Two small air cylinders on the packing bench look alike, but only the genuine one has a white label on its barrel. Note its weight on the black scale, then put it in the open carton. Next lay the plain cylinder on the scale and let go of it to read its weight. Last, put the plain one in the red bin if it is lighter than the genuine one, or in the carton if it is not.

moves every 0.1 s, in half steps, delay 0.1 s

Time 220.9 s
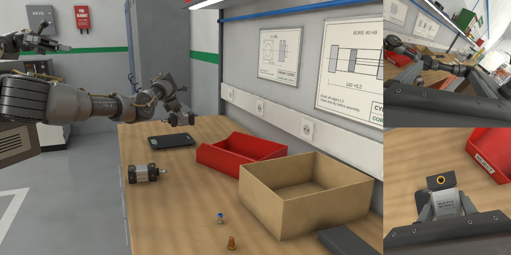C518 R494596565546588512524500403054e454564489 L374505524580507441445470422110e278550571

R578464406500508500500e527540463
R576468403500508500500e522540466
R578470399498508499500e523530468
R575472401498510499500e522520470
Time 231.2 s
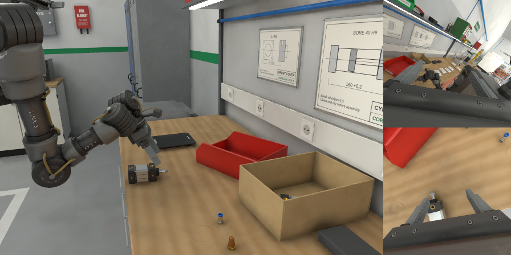C518 R465601475544590506514500401088e396588430 L373465524580507441445470422110e278510571

R410528542e485502473
R430524537501496503500e496502483
R458516524e503502488
hold
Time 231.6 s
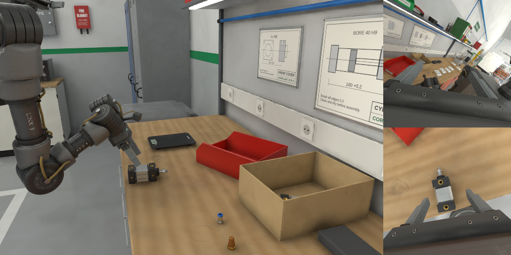C518 R449606483543590508518500402088e395589425 L373465524580507441445470422110e278510571

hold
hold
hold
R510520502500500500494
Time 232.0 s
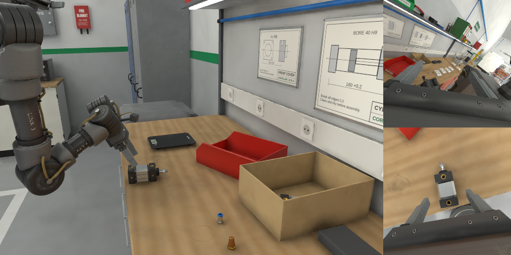C518 R448607483543590508518500402088e395589425 L373465523580507441445470422110e278510571

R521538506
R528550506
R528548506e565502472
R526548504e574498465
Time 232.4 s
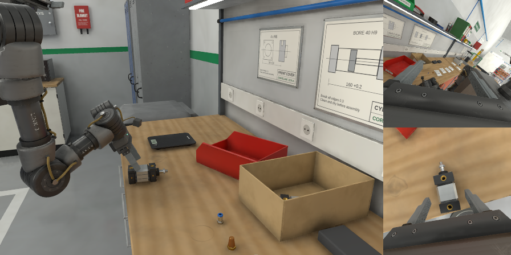C518 R452614484543590508518500402082e404589421 L373465524580507441445470422110e278510571

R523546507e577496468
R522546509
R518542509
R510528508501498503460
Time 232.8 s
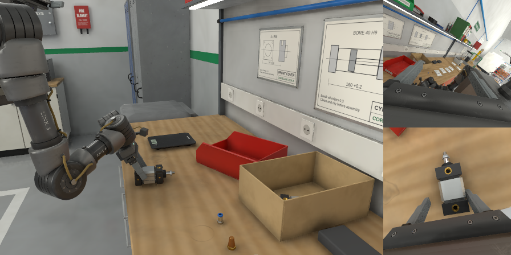C518 R457622484544590507517499401083e418588416 L373465523580507441445470422110e278510571

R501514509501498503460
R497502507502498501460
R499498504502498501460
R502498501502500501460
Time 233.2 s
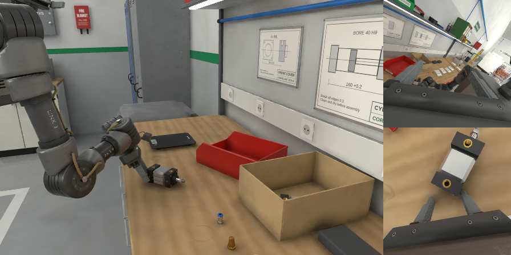C518 R457625486543590508518500402047e420588415 L373465524580507441445470422110e278510571

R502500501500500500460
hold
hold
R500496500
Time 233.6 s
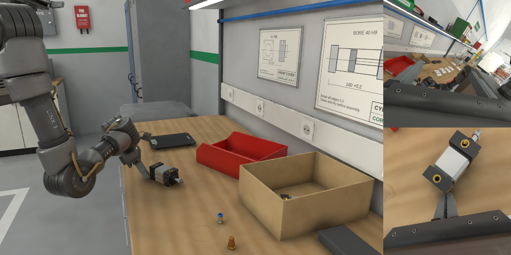C518 R457625486543590508518500402000e420588416 L373465523580507441445470422110e278510571

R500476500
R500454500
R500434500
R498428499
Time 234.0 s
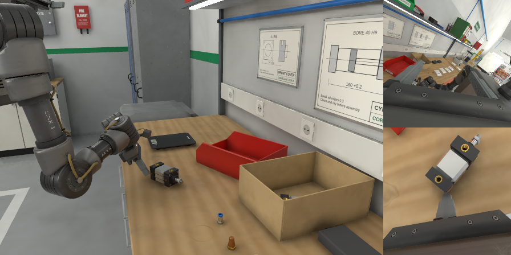C518 R457619486543590508518500402000e411589420 L373465523580507441445470422110e278510571

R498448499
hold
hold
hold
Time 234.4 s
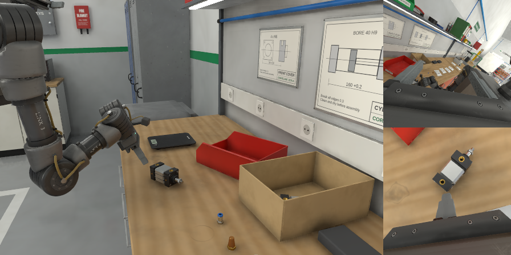C518 R457611486543590508518500402000e406589424 L373465524580507441445470422110e278510571

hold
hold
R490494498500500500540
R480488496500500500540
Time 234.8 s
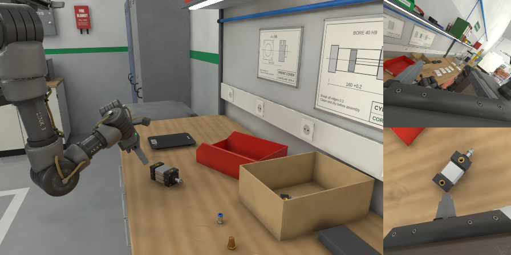C518 R457611486543590508518500402000e405589424 L373465523580507441445470422110e278510571

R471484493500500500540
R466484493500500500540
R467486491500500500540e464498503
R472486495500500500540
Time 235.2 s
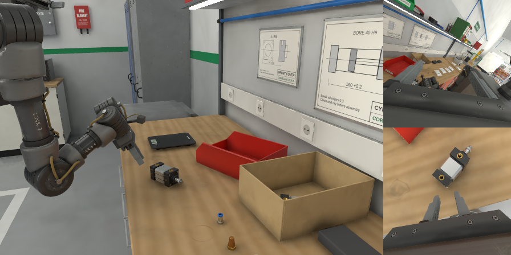C518 R452608484543590508518500402049e399589424 L373465524580507441445470422110e278510571

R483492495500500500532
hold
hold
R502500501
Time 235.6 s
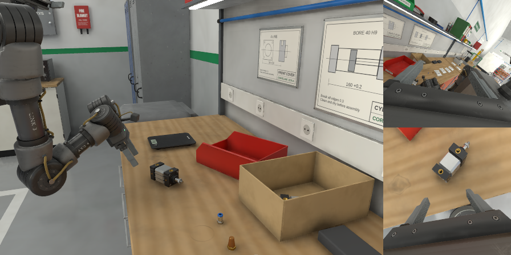C518 R448607484543590508518500402088e397589424 L373465524580507441445470422110e278510571

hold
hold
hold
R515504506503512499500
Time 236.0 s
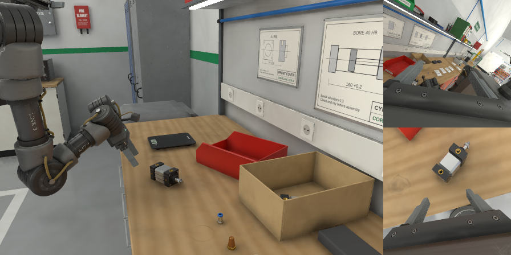C518 R449607484543590508518500402088e397589424 L373465524580507441445470422110e278510571

R530508512505524498500
R540510513509534495500
R538510513511536494500
R536510512514540492500
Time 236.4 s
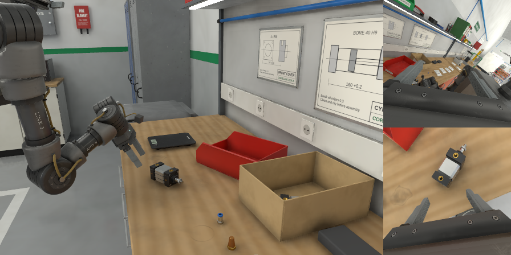C518 R455608486547588504499505400088e405589426 L373465524580507441445470422110e278510571

R533510509515540495500
R531510508514540497500
R532510506513540499500e546494503
R530512505511542500500e546494503
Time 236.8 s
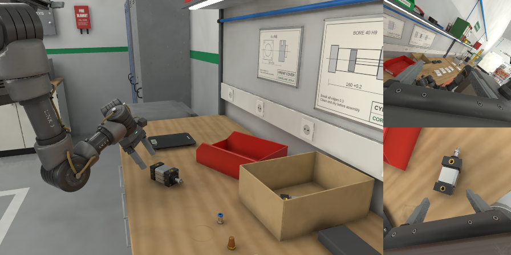C518 R461610488549587499473514405088e415588426 L373465524580507441445470422110e278510571

R533514504509542504500e545492505
R532518502509542506500e534492511
R532518500506540507500e528492515
R530522495503536508500e522494515
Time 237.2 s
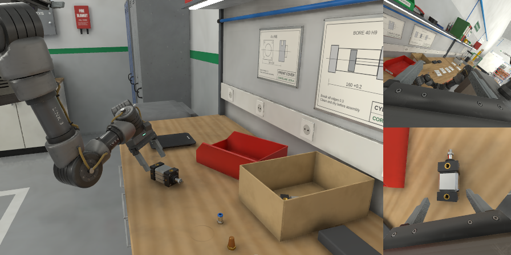C518 R467614488545589490447518417088e422586428 L373465524580507441445470422110e278510571

R527522491498530510500e521494512
R523524485494522510500e517494507
R518522481489512511500e516494502
R518524477487504512500e514496501
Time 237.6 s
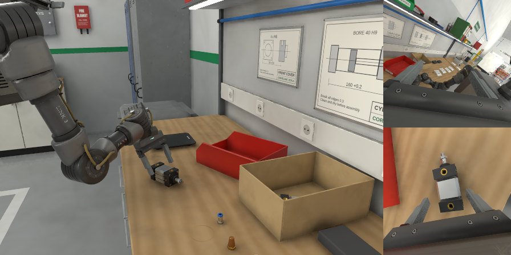C518 R472618486537591480433511426088e426585430 L373465524580507441445470422110e278510571

R520526476487500512500e513496501
R523530475489500511500e515496495
R522530476493500506500
R515520484497500503500
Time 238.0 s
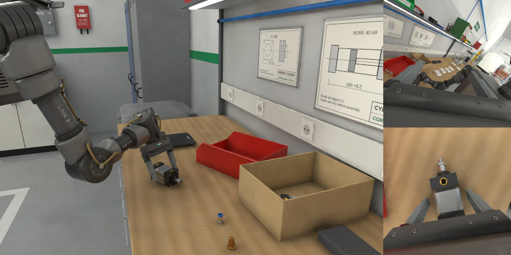C518 R476624481530591473433501426088e429584429 L373465524580507441445470422110e278510571

R507508492
hold
R500500500500500500460
R498500499500500500460
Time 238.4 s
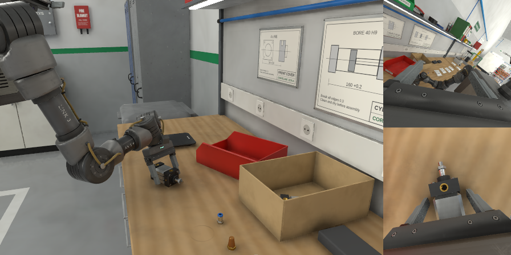C518 R477625480530591473433500426084e429584428 L373465524580507441445470422110e278510571

R500500500500500500460
R500500500500500500460
R500500500500500500460
R500500500500500500490
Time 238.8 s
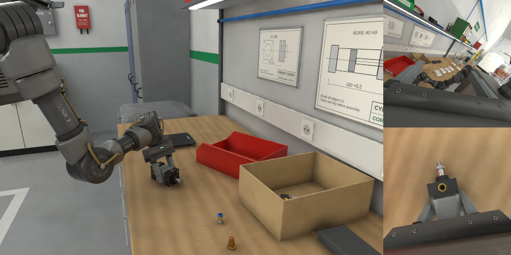C518 R477625480530591473433500426054e429584428 L373465524580507441445470422110e278510571

R500496500500500500490
R501484503500496500490
R501470503500492500500
R501460509501484498500e496500505
R498456516501476498500e501500503
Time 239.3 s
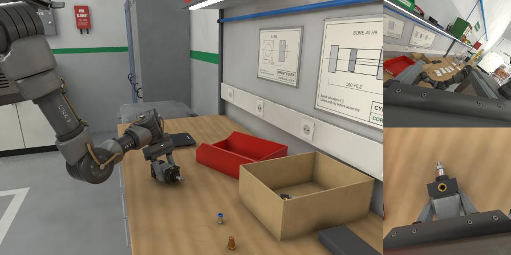C518 R477621481531592475437500423054e428585429 L374465524580507441445470422110e278510571

R498460521500470500500
R501464524500468500500
R502470527500466500500
R500472528500466500500
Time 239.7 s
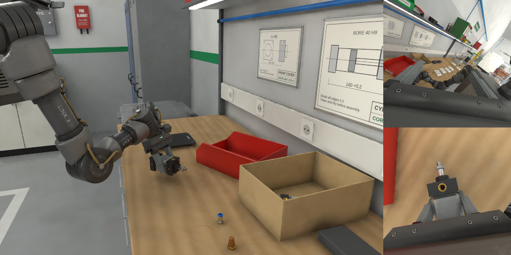C518 R478615485536592482454500411054e428584430 L373465524580507441445470422110e278510571

R499472530500470500500
R498474527500476500500
R499480519501486498500
hold
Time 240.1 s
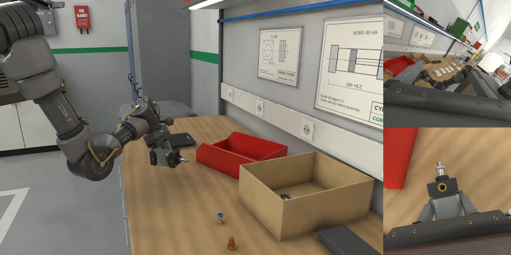C518 R478611490538592488470500405054e428584433 L373465524580507441445470422110e278510571

hold
R498496499500500500500
hold
hold
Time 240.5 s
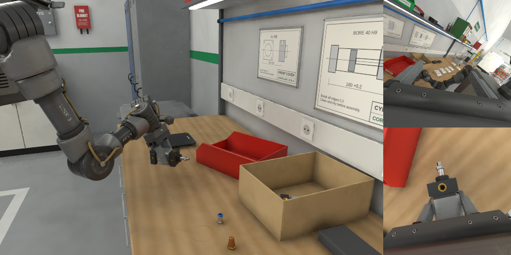C518 R478611490539591488470500405054e428584433 L373465524580507441445470422110e278510571

hold
R496494499
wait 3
R499480530500492500500
R500464560500484500500
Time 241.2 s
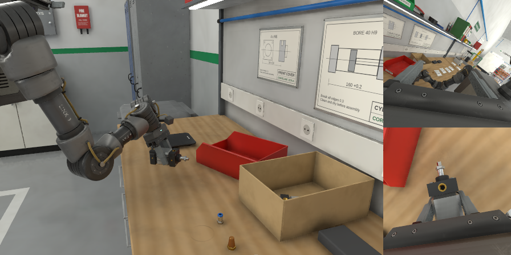C518 R478611491539591488471500404054e428584434 L374465523580507441445470422110e278510571

R500450592500474500500
R500448605500466500500
R500450610500462500500
R501452608501460498500
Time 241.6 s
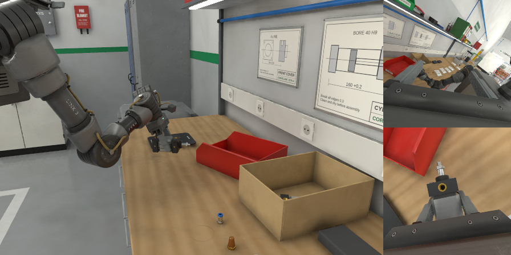C518 R478602511540592496492499400054e432578449 L373466524580507441445470422110e278510571

R501456601503458499500
R501460597502458501500
R500464594502458501500
R499466596500458500500
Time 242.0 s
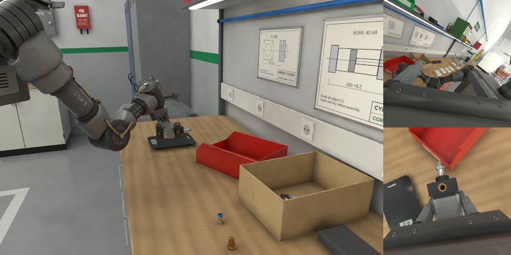C518 R479595530539592508519500402054e436570461 L374465524580507441445470422110e278510571

R497468595500456500500
R497468595500458500500
R499468596503458499500
R498470598503458499500
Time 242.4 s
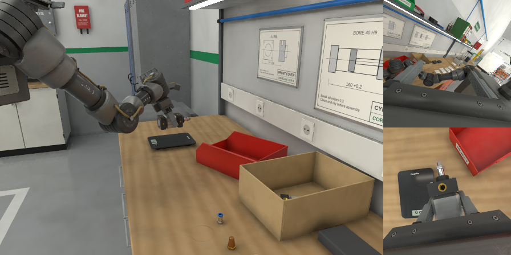C518 R479591549536592518546499411054e443559471 L373466524580507441445470422110e278510571

R498472604502458501500
R497474613502458501500
R497476613502462501500
R496482608502466501500
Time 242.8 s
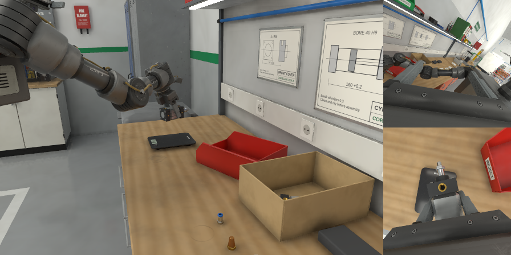C518 R480587569529592527568500427054e450540483 L374466524580507441445470422110e278510571

R497486589502476501500
R500488566503484499500
R499490536
R499490514
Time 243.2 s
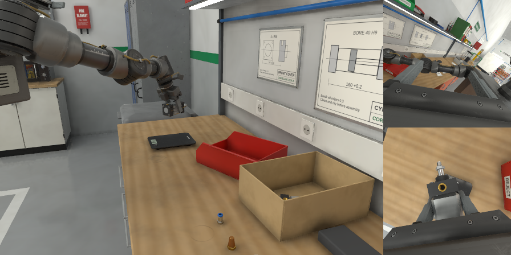C518 R480586584526592531577500436054e445522495 L373466524580507441445470422110e278510571

hold
hold
hold
R498498499 L498502499
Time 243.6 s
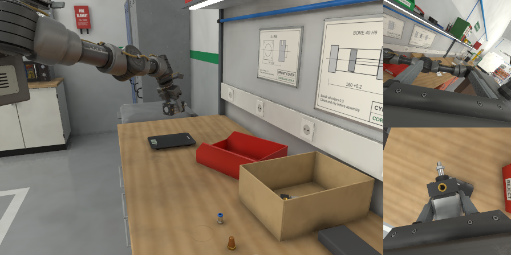C518 R480586584526591531577500436054e445522495 L374466524580507441445470422110e278510571

R498506499e500512500 L496512499e502514501
R498520499e500526500 L496526499e502528501
R498536499e500540500 L497540497e500542500
R500548500e497544501 L499552497e498552499
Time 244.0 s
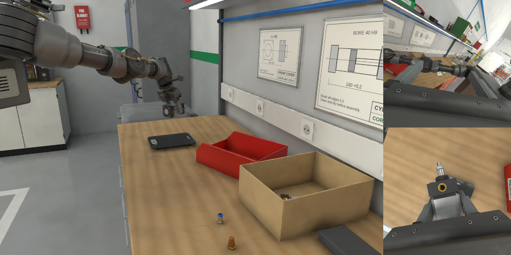C518 R480591584526591531577500436054e444526495 L373470524580507441445470422110e278515571

R500552500e497546501 L499556497e496554499
R498546499e500546500 L499552497e498552499
R496538499e502546501 L497546497e500546500
R499538497e502548501 L497546497e500548500
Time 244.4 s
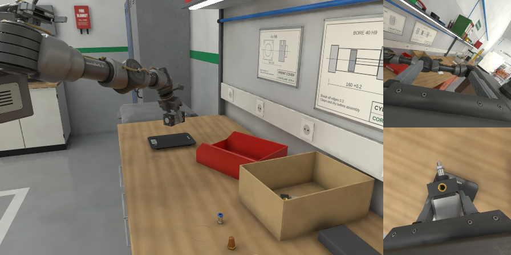C518 R480601584526591531577500436054e444535496 L374481524580507441445470422110e277525570

R499540497e500548500 L497546497e500548500
R501538498e500546500 L499542497e502544501
R498536499e500542500 L499540497e502542501
R498534499e502540501 L497540497e500540500
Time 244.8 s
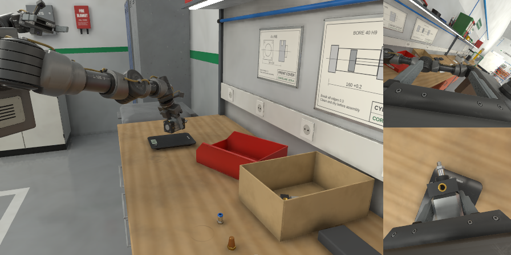C518 R480610584526592531577500436054e444544495 L374489524580507441445470422110e278534570

R498538499e500542500 L497542497e500544500
R498534499e502542501 L497540497e500542500
R498536499e503546499 L499540497e502542501
R500528500e505546498 L499534497e504538501
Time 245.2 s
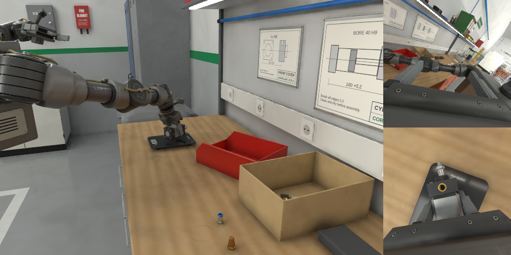C518 R480618584526591531577500436054e444552495 L373498524580507441445470422110e278542571

R501518498e505534498 L499522497e504526501
Re502514501
hold
hold
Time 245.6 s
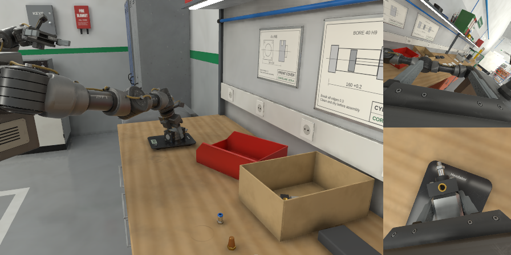C518 R480620584526591531577500436054e445556495 L373500524580507441445470422110e278545571

hold
hold
R498496499
hold
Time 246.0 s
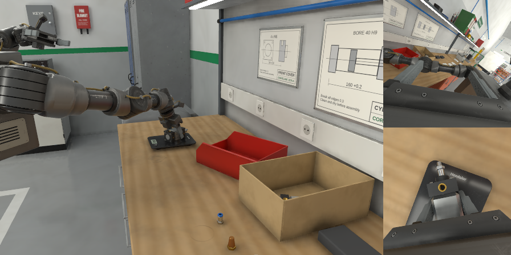C518 R480620584526591531577500436054e445556495 L373500524580507441445470422110e278545571

R500496500
hold
hold
hold
